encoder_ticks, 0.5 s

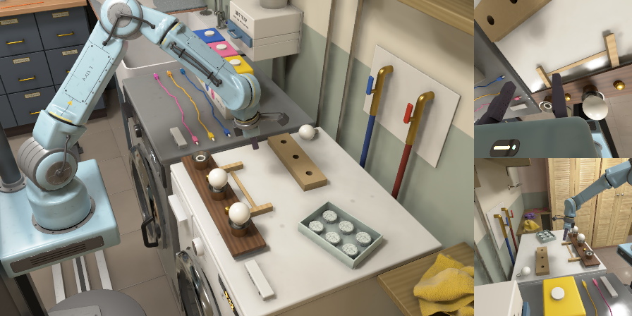R joints -20 37 -50 104 38 57 126, 590 -102 150, 27 9 -96, -28 -95 -16, 64. Torso joints 522. Base. Camera 134 -1005 883, 32 72 -61, 91 -41 0
1818,2469,1482,3230,2482,2698,3487,64,522,0,0,2048

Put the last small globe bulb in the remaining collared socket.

1889,2551,1636,3044,2684,2585,3289,64,522,0,0,2048
